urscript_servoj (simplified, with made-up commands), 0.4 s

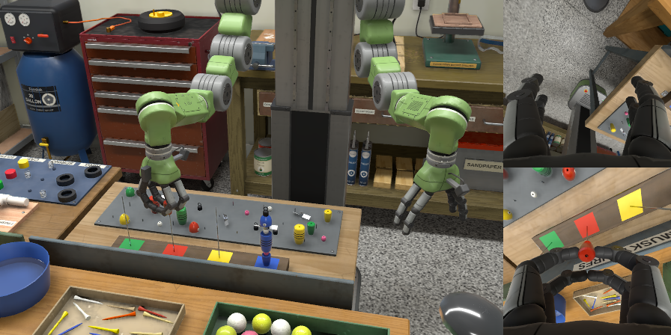R joints 5 26 31 52 129 134 57, 633 -252 158, 6 -3 -100, 38 92 0, 15, tips 18 -16 131, 18 16 131, -18 7 127, -18 -7 127. L joints 20 5 63 40 127 138 -130, 539 365 162, 0 0 -100, 53 -85 -1, 126, tips 18 74 147, 18 -74 147, -18 -74 147, -18 74 147. Torso joints 825. Base. Camera 1589 222 871, -84 -22 -50, -24 97 -2
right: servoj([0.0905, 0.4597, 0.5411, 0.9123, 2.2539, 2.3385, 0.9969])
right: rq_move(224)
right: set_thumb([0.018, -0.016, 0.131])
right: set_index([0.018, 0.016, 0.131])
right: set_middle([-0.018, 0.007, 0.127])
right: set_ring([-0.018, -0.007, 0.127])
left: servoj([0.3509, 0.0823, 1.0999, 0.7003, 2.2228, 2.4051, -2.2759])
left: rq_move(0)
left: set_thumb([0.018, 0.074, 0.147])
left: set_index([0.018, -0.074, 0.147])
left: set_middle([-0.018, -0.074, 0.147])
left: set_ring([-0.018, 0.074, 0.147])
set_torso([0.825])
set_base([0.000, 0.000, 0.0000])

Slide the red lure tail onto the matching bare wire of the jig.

right: servoj([0.0479, 0.2334, 0.4805, 1.2259, 2.3783, 1.9707, 1.2420])
right: rq_move(254)
right: set_thumb([0.018, -0.010, 0.128])
right: set_index([0.018, 0.006, 0.126])
right: set_middle([-0.018, 0.006, 0.126])
right: set_ring([-0.018, -0.006, 0.126])
left: servoj([0.3503, 0.0838, 1.0984, 0.6997, 2.2231, 2.4043, -2.2749])
